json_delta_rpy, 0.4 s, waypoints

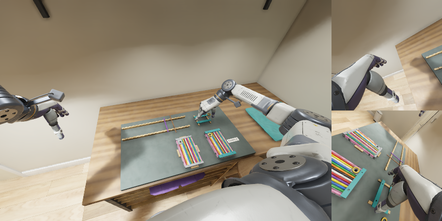R 466 -458 869, 0 3 -100, 18 98 3, 71, tips 15 -12 123, 15 105 124, 6 43 74, -10 40 66, -21 40 59. L 546 201 1069, 0 0 -100, -100 0 0, 96, tips 15 12 123, 21 -106 124, 4 -106 125, -13 -107 122, -28 -104 102. Base. Camera 124 -34 1429, 64 -30 -71, -42 -91 0

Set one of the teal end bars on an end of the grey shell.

{"right": {"position": {"x": 2.6, "y": -6.1, "z": -14.4}, "rotation": {"roll": -0.6, "pitch": 0.1, "yaw": 0.0}, "thumb": {"thumb_x": -0.1, "thumb_y": 0.5, "thumb_z": 0.8}, "index": {"index_x": -0.2, "index_y": 0.5, "index_z": -0.1}, "middle": {"middle_x": 0.0, "middle_y": -0.1, "middle_z": -0.2}, "ring": {"ring_x": 0.0, "ring_y": 0.0, "ring_z": 0.1}, "little": {"little_x": -0.6, "little_y": 0.0, "little_z": -0.7}}, "left": {"position": {"x": -0.3, "y": 0.1, "z": 0.1}}, "base": {"forward": 0.0, "left": -0.1, "turn_left": 0.0}}
